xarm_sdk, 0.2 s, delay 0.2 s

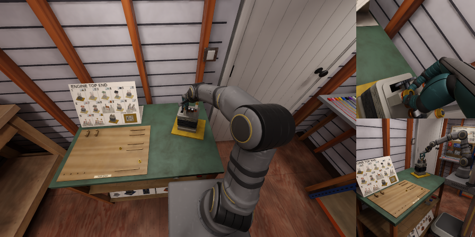R 543 79 230, 0 -1 -100, 97 23 0, 3, tips 13 28 104, 14 49 105, 5 37 54. Base. Camera 17 154 746, 65 -4 -76, -6 -100 0
arm.set_servo_cartesian([543.1, 78.7, 229.9, -179.9, 0.3, 103.2])
arm.set_gripper_position(26)
arm.move_thumb(12.7, 28.0, 104.2)
arm.move_index(13.9, 48.8, 105.3)
arm.move_middle(5.5, 37.5, 53.5)
base.move(0.0, 0.0, 0.0)

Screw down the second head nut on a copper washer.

arm.set_servo_cartesian([543.0, 78.8, 230.2, -179.9, 0.3, 103.2])
arm.set_gripper_position(53)
arm.move_thumb(3.5, 27.3, 104.2)
arm.move_index(22.1, 49.9, 105.3)
arm.move_middle(5.5, 37.5, 56.6)
base.move(0.0, 0.1, 0.0)
